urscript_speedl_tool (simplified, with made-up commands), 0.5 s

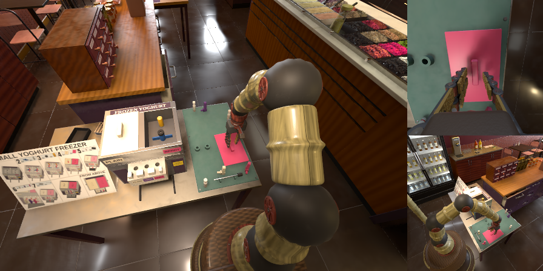R 161 822 541, 0 100 0, 97 0 24, 36. Base. Camera 888, 0 81 58, 100 0 0

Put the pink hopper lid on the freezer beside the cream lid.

speedl(in_tool([0.001, -0.001, 0.054, 0.00, 0.00, -0.01]), a=5)
rq_move(185)
set_base([0.000, 0.000, 0.000])
